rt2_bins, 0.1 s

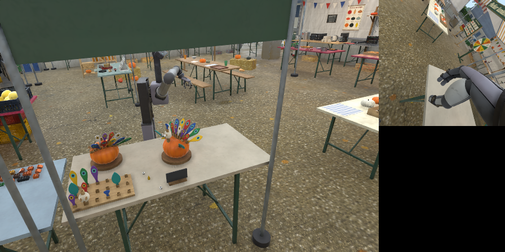R 322 -81 359, 0 0 -100, 96 -29 0, 35, tips 12 15 105, 19 63 105, 5 63 105, -9 34 55. Base. Camera 238 -2131 936, 4 90 -43, 100 -6 -5

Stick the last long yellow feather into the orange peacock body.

0 128 128 128 128 128 128 144 128 128 128 128 128 128 128 128 128 128 128 128 103 118 126
